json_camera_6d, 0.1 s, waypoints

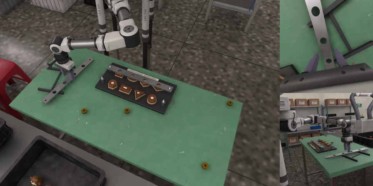R -406 -99 1276, -1 61 79, -85 -42 32, 50. Base. Camera 1023, 0 -58 -81
{"arm": {"position": [-0.406, -0.099, 1.276], "rotation": [-0.526, 0.667, -0.528, -0.851, -0.421, 0.315], "gripper": 0.050}, "base": [0.000, 0.000, 0.000]}

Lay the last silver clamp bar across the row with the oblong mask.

{"arm": {"position": [-0.406, -0.088, 1.291], "rotation": [-0.529, 0.663, -0.530, -0.848, -0.422, 0.319], "gripper": 0.050}, "base": [0.000, 0.001, 0.000]}
